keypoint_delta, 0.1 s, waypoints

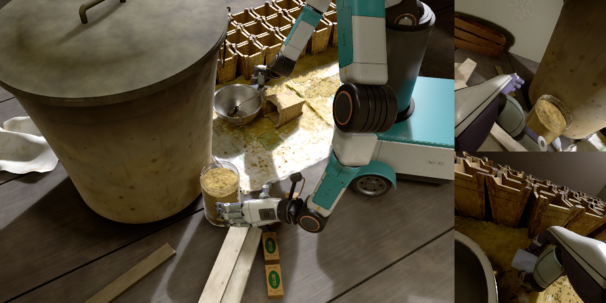R 58 1185 1466, -34 94 -4, -12 0 99, 35, tips 15 20 122, 24 69 123, 6 70 122, -8 29 66, -17 31 58. L -4 1003 792, -39 43 82, 90 0 43, 93, tips 15 32 109, 21 -125 104, 4 -126 109, -13 -126 105, -30 -120 82. Camera 1204, -3 72 69, 100 4 0

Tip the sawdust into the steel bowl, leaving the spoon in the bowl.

R499500500499499515502499487t500508499i500496500m500496499r500500499l501500501 L501500499498501501498500501t500500500i500500500m500500500r500500500l500500500
